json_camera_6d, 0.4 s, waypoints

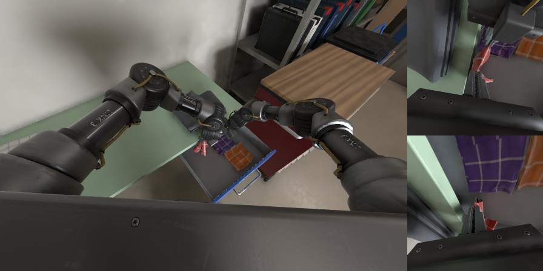R 82 1 857, -47 42 77, 57 82 -9, 3. L 13 13 776, -7 17 98, 57 82 -10, 3. Base. Head 3 58. Camera 1514, 0 -53 -85
{"right": {"position": [0.082, 0.001, 0.857], "rotation": [0.673, -0.395, 0.626, 0.567, 0.818, -0.094], "gripper": 0.003}, "left": {"position": [0.013, 0.013, 0.776], "rotation": [0.820, -0.553, 0.150, 0.569, 0.817, -0.099], "gripper": 0.003}, "base": [0.000, 0.000, 0.000], "head": [0.051, 1.012]}

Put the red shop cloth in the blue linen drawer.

{"right": {"position": [0.121, 0.112, 0.854], "rotation": [0.615, -0.449, 0.648, 0.602, 0.798, -0.019], "gripper": 0.005}, "left": {"position": [0.050, 0.170, 0.796], "rotation": [0.784, -0.592, 0.185, 0.605, 0.796, -0.019], "gripper": 0.000}, "base": [0.000, 0.000, 0.000], "head": [0.048, 1.012]}
